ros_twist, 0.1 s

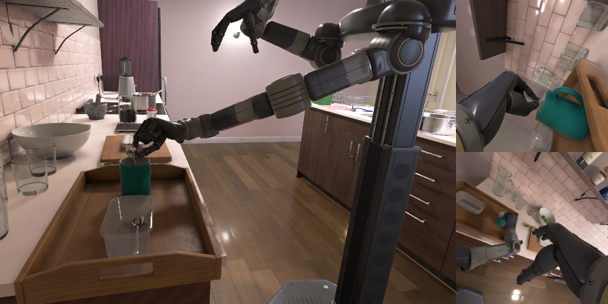R 468 46 409, 0 0 -100, 100 0 0, 96, tips 15 -12 123, 21 106 124, 4 106 125, -13 107 122, -28 104 102. L 732 171 127, 47 69 -55, -75 -1 -66, 0, tips 15 -37 124, 17 -54 125, 6 -44 68, -10 -42 60, -21 -40 55. Camera 589 939 361, -12 -95 -28, -99 11 5

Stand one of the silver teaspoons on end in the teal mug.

right_twist: {linear: {x: 0.000, y: 0.000, z: 0.000}, angular: {x: 0.00, y: 0.00, z: 0.00}}
right_gripper: {position: 0.096}
right_thumb: {thumb_x: 0.000, thumb_y: 0.000, thumb_z: 0.000}
right_index: {index_x: 0.000, index_y: 0.000, index_z: 0.000}
right_middle: {middle_x: 0.000, middle_y: 0.000, middle_z: 0.000}
right_ring: {ring_x: 0.000, ring_y: 0.000, ring_z: 0.000}
right_little: {little_x: 0.000, little_y: 0.000, little_z: 0.000}
left_twist: {linear: {x: -0.003, y: -0.013, z: 0.039}, angular: {x: 0.00, y: 0.00, z: 0.00}}
left_gripper: {position: 0.004}
left_thumb: {thumb_x: 0.000, thumb_y: 0.045, thumb_z: 0.001}
left_index: {index_x: 0.001, index_y: -0.038, index_z: -0.003}
left_middle: {middle_x: 0.000, middle_y: -0.001, middle_z: 0.020}
left_ring: {ring_x: 0.002, ring_y: 0.004, ring_z: 0.015}
left_little: {little_x: 0.000, little_y: 0.000, little_z: 0.000}
